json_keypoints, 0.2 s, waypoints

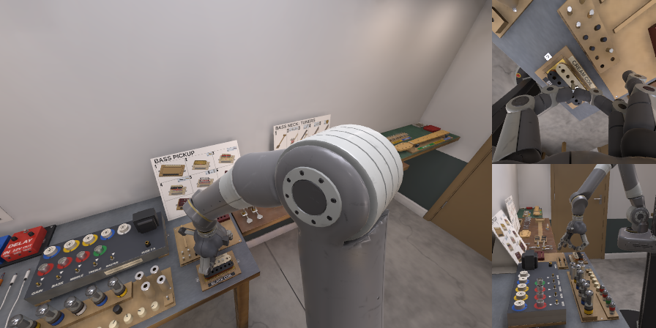R 399 250 65, 4 -1 -100, 95 -31 4, 0, tips 0 -14 158, 30 95 176, 0 9 160, -30 95 176. Base. Camera 27 152 745, 81 -4 -58, -5 -100 0
{"arm": {"points": [394.2, 251.1, 185.3, 389.4, 253.3, 64.9, 408.7, 247.0, 65.8], "thumb": [0.0, -14.3, 158.0], "index": [30.3, 95.0, 176.3], "middle": [0.0, 9.4, 160.0], "ring": [-30.3, 95.1, 175.6]}, "base": [0.0, 0.0, 0.000]}

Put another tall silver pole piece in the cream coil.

{"arm": {"points": [393.1, 250.7, 183.9, 387.7, 252.7, 63.6, 407.0, 246.3, 64.4], "thumb": [0.0, -11.3, 155.9], "index": [30.3, 94.7, 176.5], "middle": [0.0, 3.4, 156.9], "ring": [-30.3, 95.8, 175.2]}, "base": [0.1, 0.0, 0.000]}
